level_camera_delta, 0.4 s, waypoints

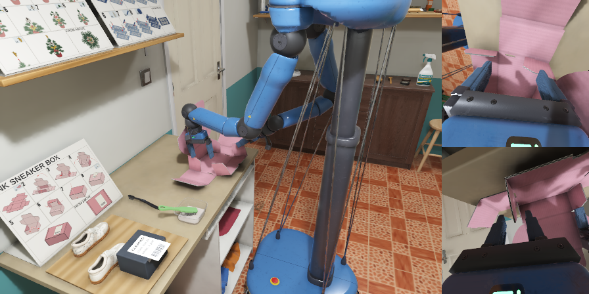R 82 720 1441, -73 61 33, -47 -10 -88, 41. L -113 704 1293, 19 98 -3, -87 18 45, 94. Base. Camera 807, -1 46 89, 100 3 0

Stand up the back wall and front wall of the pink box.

R513530491499500501487 L501502500499500499501 B500500500
